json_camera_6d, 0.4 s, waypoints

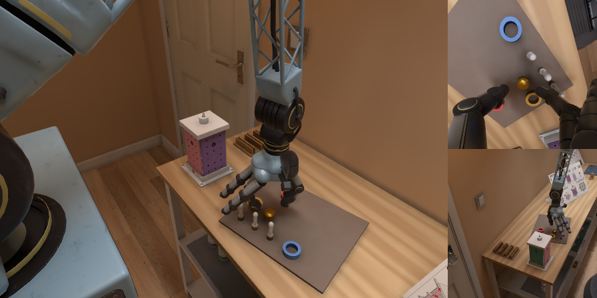R 128 143 805, 3 82 58, -100 7 -5, 51, tips 0 -38 176, 30 125 157, 0 36 178, -30 125 157. Base. Camera 1474, -3 -82 -57
{"arm": {"position": [0.128, 0.143, 0.805], "rotation": [0.086, 0.573, -0.815, -0.996, 0.072, -0.054], "gripper": 0.051, "thumb": [0.000, -0.038, 0.176], "index": [0.030, 0.125, 0.157], "middle": [0.000, 0.036, 0.178], "ring": [-0.030, 0.125, 0.157]}, "base": [0.000, 0.000, 0.000]}

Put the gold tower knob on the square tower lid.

{"arm": {"position": [0.127, 0.152, 0.812], "rotation": [0.083, 0.574, -0.815, -0.996, 0.071, -0.052], "gripper": 0.049, "thumb": [0.000, -0.038, 0.175], "index": [0.030, 0.125, 0.157], "middle": [0.000, 0.035, 0.179], "ring": [-0.030, 0.124, 0.157]}, "base": [0.000, 0.000, 0.000]}
